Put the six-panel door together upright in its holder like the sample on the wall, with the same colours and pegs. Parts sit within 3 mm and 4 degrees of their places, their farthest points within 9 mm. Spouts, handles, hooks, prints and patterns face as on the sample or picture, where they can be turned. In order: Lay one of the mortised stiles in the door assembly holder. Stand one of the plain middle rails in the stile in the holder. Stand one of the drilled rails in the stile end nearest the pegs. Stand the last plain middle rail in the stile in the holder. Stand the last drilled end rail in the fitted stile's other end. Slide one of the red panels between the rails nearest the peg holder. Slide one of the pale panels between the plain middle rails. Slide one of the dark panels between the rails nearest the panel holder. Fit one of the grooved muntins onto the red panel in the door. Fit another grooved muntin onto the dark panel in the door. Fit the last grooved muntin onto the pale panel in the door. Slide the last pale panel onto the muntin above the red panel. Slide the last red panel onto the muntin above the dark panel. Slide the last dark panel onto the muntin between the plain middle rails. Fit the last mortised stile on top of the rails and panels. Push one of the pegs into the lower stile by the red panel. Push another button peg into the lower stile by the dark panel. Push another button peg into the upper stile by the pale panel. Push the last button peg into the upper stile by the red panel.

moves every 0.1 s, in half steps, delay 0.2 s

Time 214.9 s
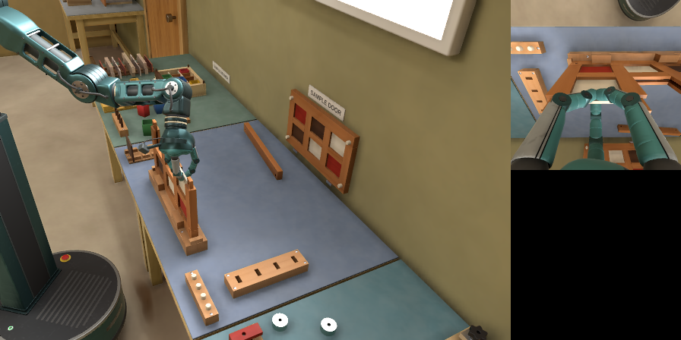C535 R453676498505600503507496600000t500495651i506503649m488507652e388622528

R500506500t500501500i499500500m501500500
R500502500t500499500i501500500m499500500
R500498500t500499500i501501500m499501500
R500490500t500498499i501501499m499500499
R500480500t500498499i502501499m499501499
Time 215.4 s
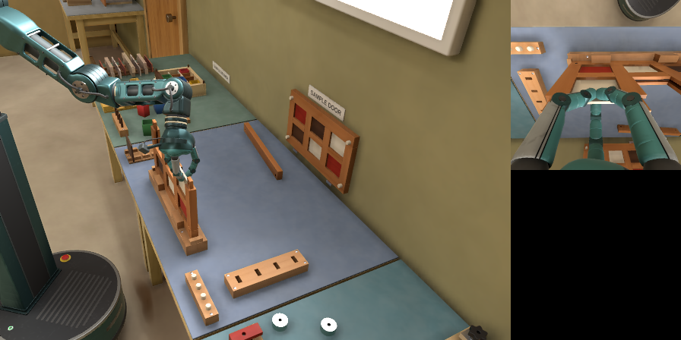C535 R453676498505600504507496600005t500493652i507504650m486508653e388622528

R499466502t500489500i507504501m495503500
R500450504t500487501i507504502m494504500
R496442521500496500500t500490501i507504502m496502500
R492442543497490501500t500497501i504502502m500500501
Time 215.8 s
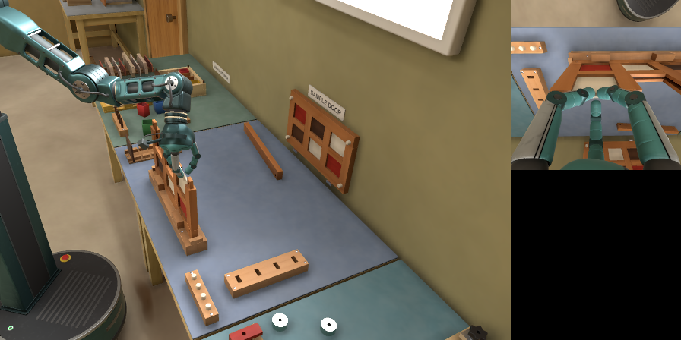C535 R453672498504600503507496600014t500486651i511506650m483510652e388621528

R488458572496482503500m502499500
R485476597498478504500
R481494614498474504500
R481506618498474504500i501500500
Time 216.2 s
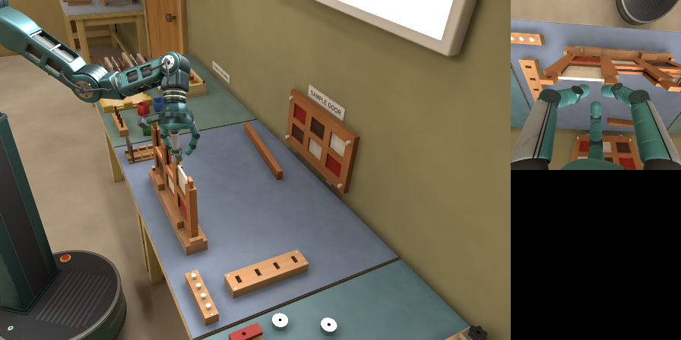C535 R452661508504600502498498600023t500480652i516509652m482511652e388623533

R482512616498474504500
R480516615500474504500
R479520613501474503500
R480524615501474503500
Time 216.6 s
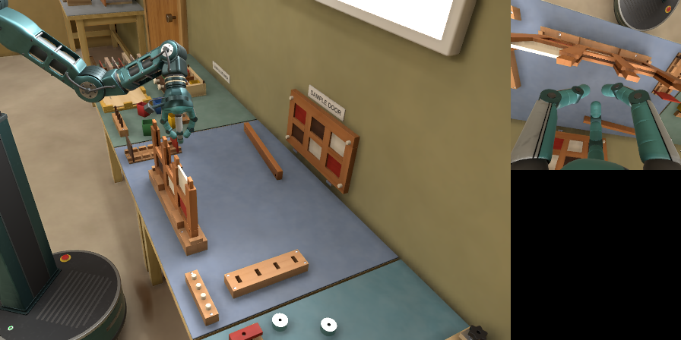C535 R448662532501600501480499598023t500480652i517510653m482510652e384629545

R480524615499474502500
R478524614499474502500
R478524614501474503500
R478524614501474503500
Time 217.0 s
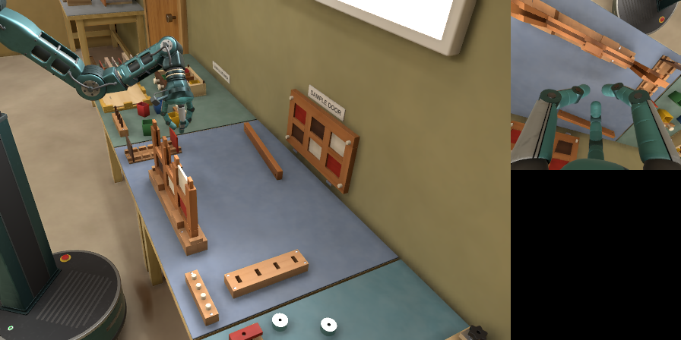C535 R444667556499600500462500592023t500480652i517510653m482510652e379633557

R478524614501474503500
R477524614499474502500
R477522614499474502500
R477522614501474503500
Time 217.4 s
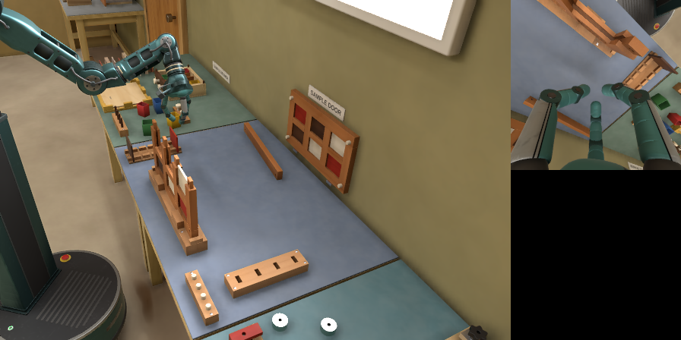C535 R440672580497600500445499584023t500480652i517510653m482510652e375634568

R477522614501474503500
R475524613502474501500
R476520606502476501500
R478518594502478501500
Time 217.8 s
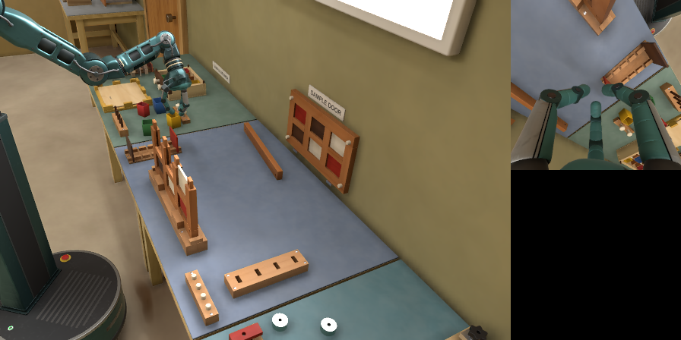C535 R435677603496600498431498572023t500480652i517510653m482510652e372631579

R484512572503484499500
R489510548503488499500
R494506526
hold
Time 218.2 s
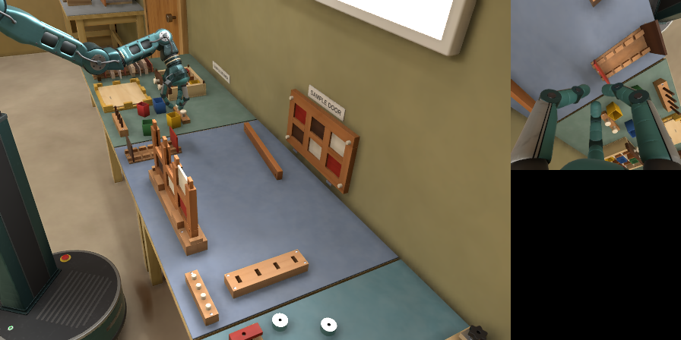C535 R431680621496600498421498562023t500480652i517510653m482510652e370626588

R500500500500498500500
hold
R500500500500500500500
hold
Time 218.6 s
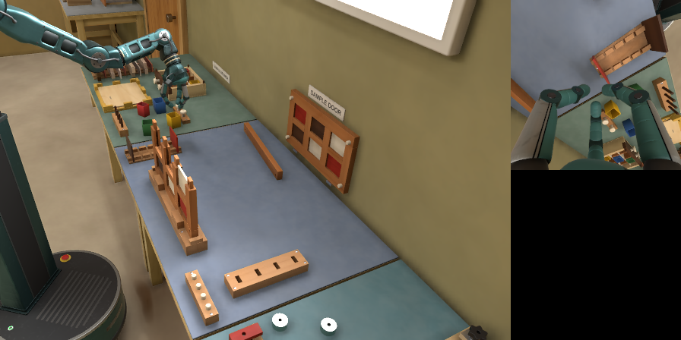C535 R431681623496600499420497560023t500480652i517510653m482510652e370625590

hold
R500502500
R501514498e500516500
R501532498e500536500
R498548499e498550499
R500556500e500548500
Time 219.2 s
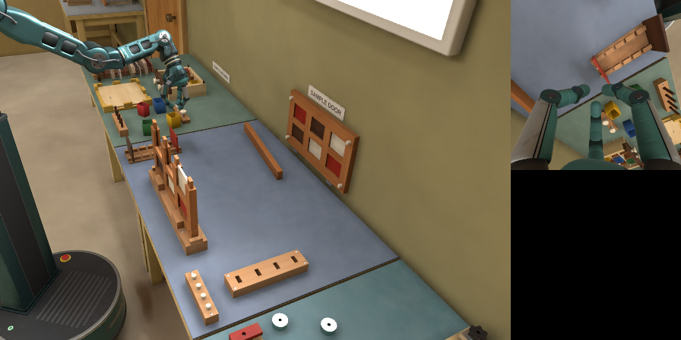C535 R431683623496600499420497560023t500480652i517510653m482510652e370625590

R500556500e500546500
R500550500e500544500
R500542500e500544500
R500542500e500544500
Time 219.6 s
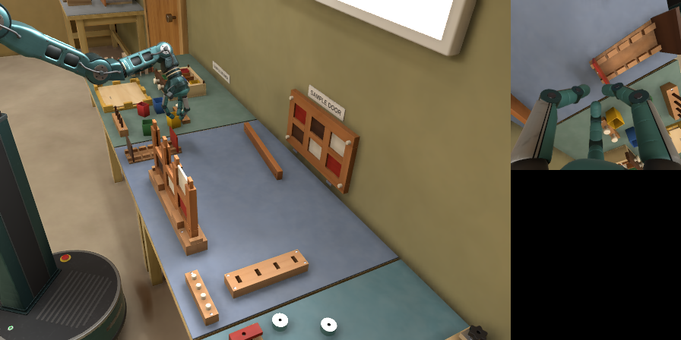C535 R431694623496600499420497560023t500480652i517510653m482510652e370635590

R500538500e500544500
R500528500e500542500
R500512500
hold
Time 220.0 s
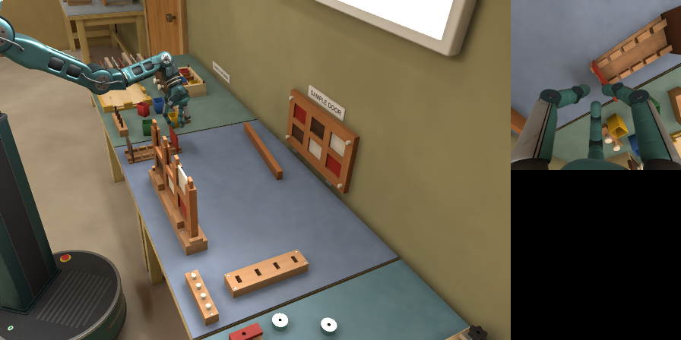C535 R431703623496600499420497560023t500480652i517510653m482510652e370644590

hold
hold
hold
R491508504499496502500
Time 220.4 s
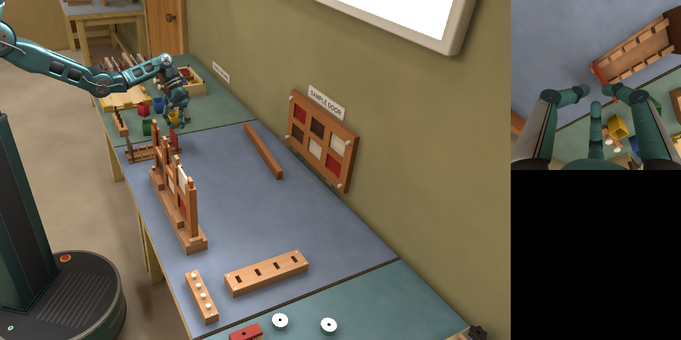C535 R431703623496600499420497560023t500480652i517510653m482510652e370647590

R481514511499494502500
R478518513499492502500
R480516513499494502500
R487512509499496502500
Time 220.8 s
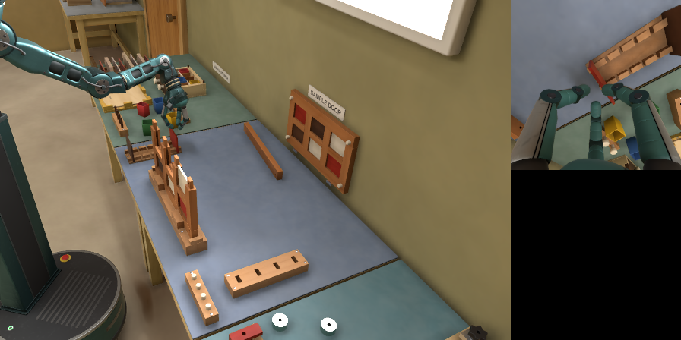C535 R428705624495600498419497558023t500480652i517510653m482510652e369648590

hold
hold
hold
hold
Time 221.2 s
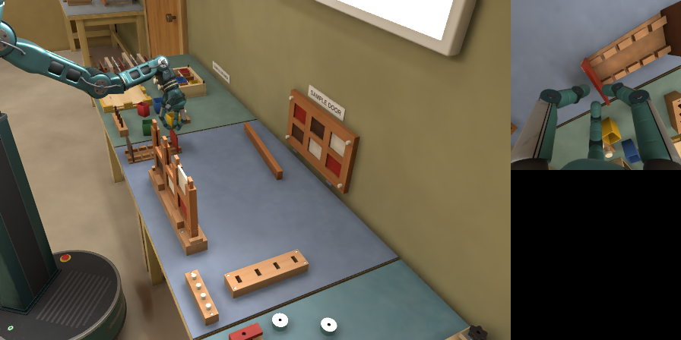C535 R426707626494600497417497556023t500480652i517510653m482510652e367649591

R501518498
R501534498499500502500
R501536498
R502524501
R500514500
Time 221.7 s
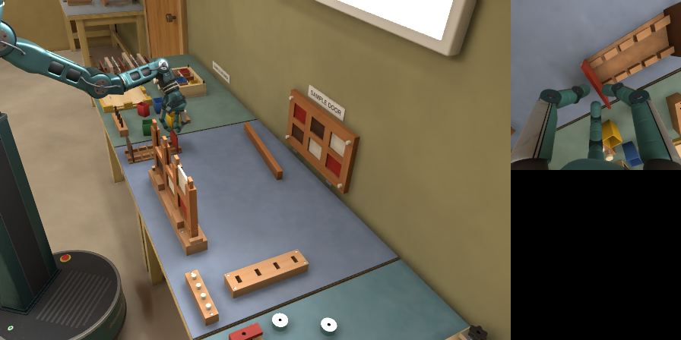C535 R426711626494600497417496556023t500480652i517510653m482510652e368648591

hold
hold
hold
Rt500503500i497499500m502499500
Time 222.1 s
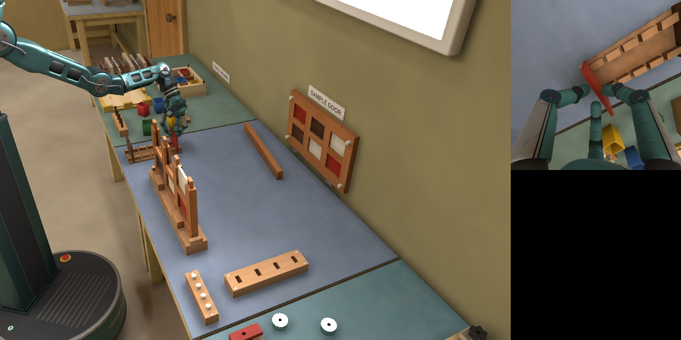C535 R426714626493600497417496556023t500480652i517510653m482510652e368647592

Rt500505500i496497500m504498500
Rt500505500
Rt500505500i495497500m504498500
Rt500505500i495497500m504498500
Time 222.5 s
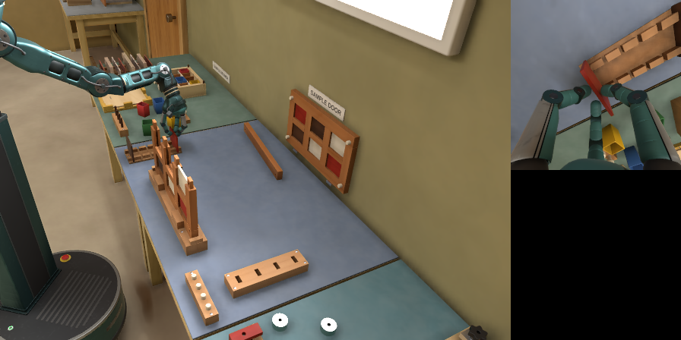C535 R426714626493600497417496556018t500484653i515509653m484509652e368647592

Rt500505500i495497500m504498500
Rt500500499i500500499m504498500
Rt500499499i500500499m504498500
Rm504497500
